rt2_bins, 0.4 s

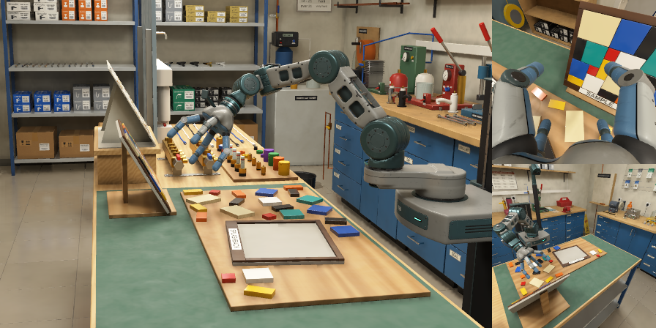R 738 -222 176, 67 33 -66, -10 -84 -53, 144, tips 0 -81 158, 82 0 158, 0 82 158, -82 0 158. Base. Camera 1061 1698 563, -24 -95 -22, -97 24 1

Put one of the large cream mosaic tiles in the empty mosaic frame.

0 126 126 110 128 128 128 78 128 142 128 116 128 128 128 116 128 140 128 128 128 128 128
